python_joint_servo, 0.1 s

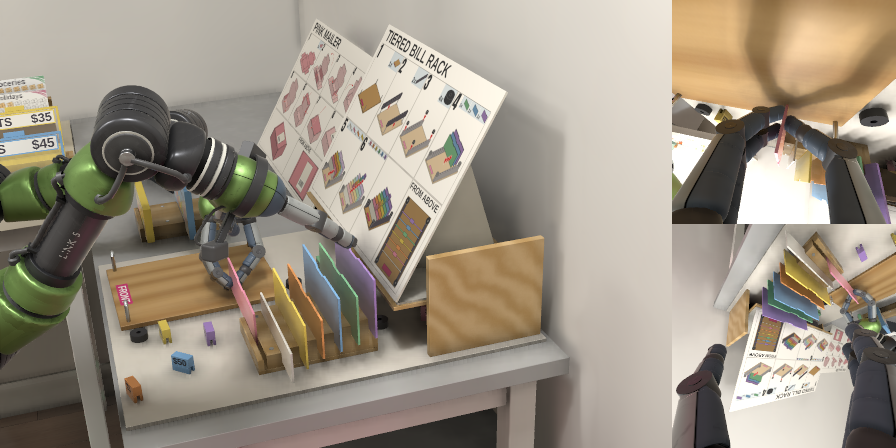R joints 30 16 127 21 -88 -137, 570 -344 241, 50 50 -70, -71 71 0, 126, tips 0 -75 146, 12 74 147, -12 74 147. L joints -19 13 100 16 -71 -148, 545 -57 42, -14 -56 -82, 99 -4 -14, 0, tips 0 7 144, 12 -6 146, -12 -7 147. Torso joints 556. Base. Camera 352 -1324 691, 25 88 -41, 95 -29 -5
right.servo_j([0.516, 0.278, 2.222, 0.361, -1.544, -2.393])
right.gripper.move(0.126)
right.move_thumb(0.000, -0.075, 0.146)
right.move_index(0.012, 0.074, 0.147)
right.move_middle(-0.012, 0.074, 0.147)
left.servo_j([-0.338, 0.223, 1.739, 0.275, -1.239, -2.578])
left.gripper.move(0.000)
left.move_thumb(0.000, 0.007, 0.144)
left.move_index(0.012, -0.006, 0.146)
left.move_middle(-0.012, -0.007, 0.147)
torso.move(0.556)
base.move(0.000, 0.000, 0.000)

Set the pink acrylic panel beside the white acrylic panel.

left.servo_j([-0.265, 0.198, 1.774, 0.322, -1.269, -2.642])
left.move_thumb(0.000, -0.019, 0.126)
left.move_index(0.012, 0.018, 0.133)
left.move_middle(-0.012, 0.017, 0.133)
